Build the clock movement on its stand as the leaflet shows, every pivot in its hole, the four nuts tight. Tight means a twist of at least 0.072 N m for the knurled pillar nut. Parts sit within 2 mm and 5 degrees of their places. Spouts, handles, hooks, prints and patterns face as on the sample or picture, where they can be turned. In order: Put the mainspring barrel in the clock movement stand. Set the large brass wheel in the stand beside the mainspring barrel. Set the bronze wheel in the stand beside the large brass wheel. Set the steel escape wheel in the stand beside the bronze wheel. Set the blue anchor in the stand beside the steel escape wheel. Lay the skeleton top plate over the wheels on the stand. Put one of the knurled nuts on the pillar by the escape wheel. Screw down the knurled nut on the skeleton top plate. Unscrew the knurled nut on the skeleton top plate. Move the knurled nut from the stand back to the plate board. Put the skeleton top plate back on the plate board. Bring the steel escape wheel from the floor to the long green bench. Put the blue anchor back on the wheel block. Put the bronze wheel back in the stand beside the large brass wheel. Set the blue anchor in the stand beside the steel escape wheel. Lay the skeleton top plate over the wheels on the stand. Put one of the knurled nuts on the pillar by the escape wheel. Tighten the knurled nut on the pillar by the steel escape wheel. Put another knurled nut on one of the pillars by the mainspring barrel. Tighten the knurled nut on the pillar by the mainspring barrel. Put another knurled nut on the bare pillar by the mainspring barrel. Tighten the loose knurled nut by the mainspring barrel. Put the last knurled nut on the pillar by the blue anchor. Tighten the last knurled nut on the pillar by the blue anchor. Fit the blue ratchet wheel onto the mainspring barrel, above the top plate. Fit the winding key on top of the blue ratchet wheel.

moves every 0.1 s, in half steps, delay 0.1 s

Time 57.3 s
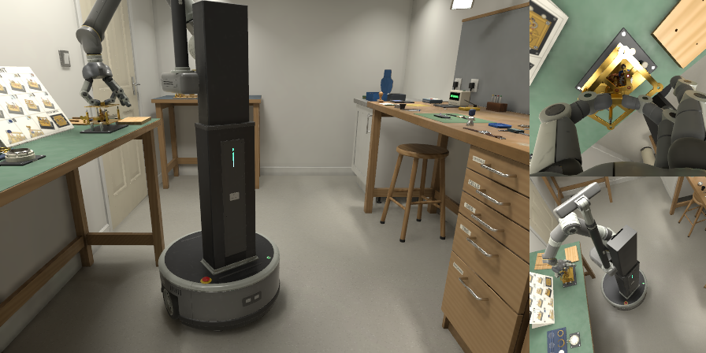C517 R326532627503600503577495564012t500480657i530595676m500515659r470597676e390389623

R500516500
R500516500
R500514500
R500508500
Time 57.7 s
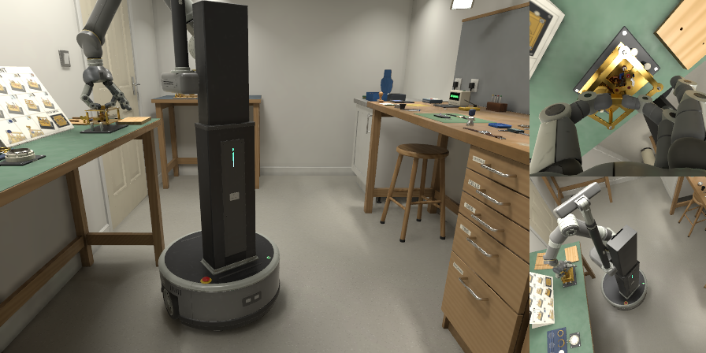C517 R326536627503600504577495564011t500480657i530595676m500515659r470597676e387391622

hold
hold
R501500501t500508496i500499500m500487494
Rt500503499i500499500m500495498
Rt500499500i500501500m500501500
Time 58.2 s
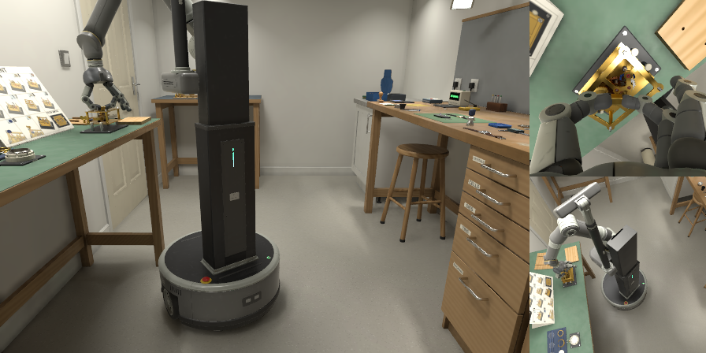C517 R326536627503600504577496564013t500479657i530594676m500515660r470597676e387391622

Rt500498500i500501500m500502500
Rt500497500m500503500
Rt500496500m500504500
Rt500496500
Rt500498500i500503498m500503500r500503498
Rt500501500i500515492m500502500r500515491
